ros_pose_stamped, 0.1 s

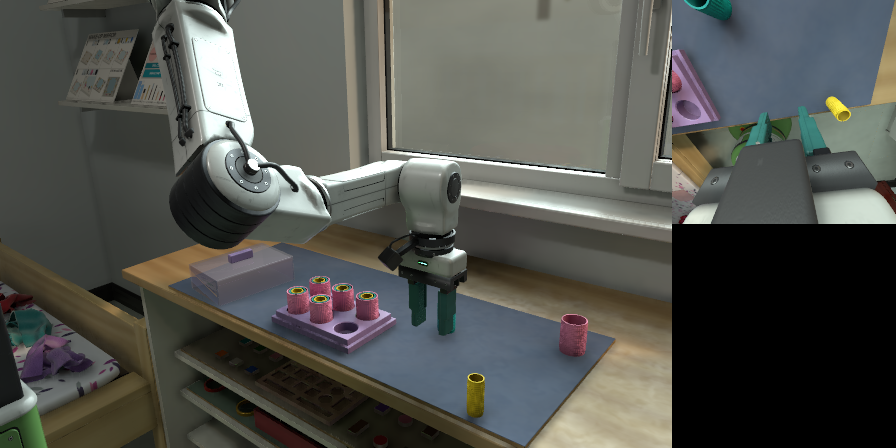R 512 -283 114, 0 0 -100, 1 -100 0, 40. Base. Camera -179 -735 549, 69 65 -31, 67 -74 -5
pose: {position: {x: 0.5120, y: -0.2830, z: 0.1138}, orientation: {x: -1.000, y: -0.003, z: -0.001, w: 0.001}}
gripper: {position: 0.0401}
base: {forward: 0.0000, left: 0.0000, turn_left: 0.000}

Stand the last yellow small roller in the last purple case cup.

pose: {position: {x: 0.4940, y: -0.3304, z: 0.1133}, orientation: {x: -1.000, y: -0.002, z: -0.001, w: 0.000}}
